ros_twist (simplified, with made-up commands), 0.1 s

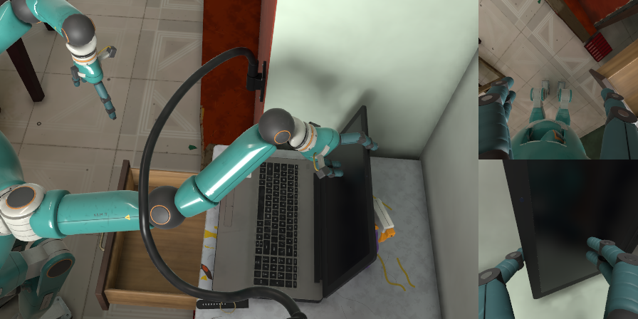R 737 -640 982, 67 -44 -60, -49 35 -80, 87, tips 0 -53 145, 12 51 147, -12 51 146. L 438 -38 857, 0 0 -100, 0 -100 0, 126, tips 0 75 145, 12 -74 147, -12 -74 147. Camera 44 -980 2032, 39 39 -83, 75 -66 4

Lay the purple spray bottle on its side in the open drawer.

right_twist: {linear: {x: -0.031, y: 0.043, z: 0.009}, angular: {x: 0.02, y: -0.22, z: 0.00}}
right_gripper: {position: 0.072}
right_thumb: {thumb_x: 0.000, thumb_y: 0.000, thumb_z: 0.000}
right_index: {index_x: 0.000, index_y: 0.000, index_z: 0.000}
right_middle: {middle_x: 0.000, middle_y: 0.000, middle_z: 0.000}
left_twist: {linear: {x: 0.000, y: 0.000, z: 0.000}, angular: {x: 0.00, y: 0.00, z: 0.00}}
left_gripper: {position: 0.126}
left_thumb: {thumb_x: 0.000, thumb_y: 0.000, thumb_z: 0.000}
left_index: {index_x: 0.000, index_y: 0.000, index_z: 0.000}
left_middle: {middle_x: 0.000, middle_y: 0.000, middle_z: 0.000}
